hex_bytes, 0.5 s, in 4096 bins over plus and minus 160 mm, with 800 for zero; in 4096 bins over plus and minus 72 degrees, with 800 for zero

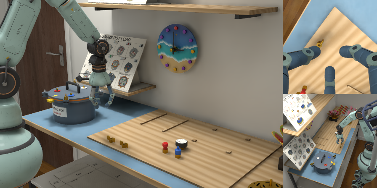R -180 486 1440, 0 100 0, 57 -1 83, 35, tips 0 -26 146, 22 13 146, -22 13 146. Base. Camera 658, 0 29 96, 100 0 0

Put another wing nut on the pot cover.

5637A6C5C80280A8BEBFD800800800800800800800800800800800800
